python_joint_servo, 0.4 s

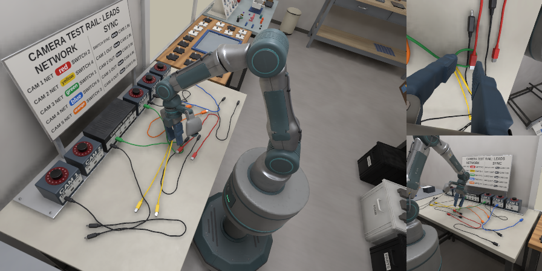R joints 22 24 112 9 63 -74, 425 -125 61, -24 24 -94, -68 65 34, 34. Torso joints 56. Base. Camera 483 512 842, -16 -65 -74, -98 5 17
arm.servo_j([0.389, 0.416, 1.959, 0.150, 1.095, -1.289])
arm.gripper.move(0.034)
torso.move(0.056)
base.move(0.000, 0.000, 0.000)

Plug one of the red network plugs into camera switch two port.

arm.servo_j([0.391, 0.410, 1.997, 0.133, 1.069, -1.336])
